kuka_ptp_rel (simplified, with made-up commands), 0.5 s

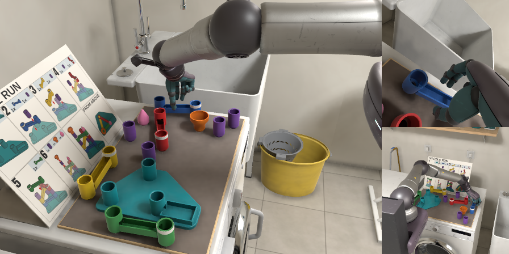R joints -5 91 -58 59 35 41 69, 613 -325 914, 0 1 -100, -8 -100 -1, 45, tips 15 17 124, 24 77 125, 6 77 125, -10 40 66, -21 39 60. Torso joints 879. Base. Camera 376 647 1505, 16 -81 -57, -98 -18 -2

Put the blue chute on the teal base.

PTP_REL {A1 0.47, A2 1.64, A3 0.22, A4 -1.38, A5 -0.02, A6 -0.39, A7 1.13}
GRIP(45.2)
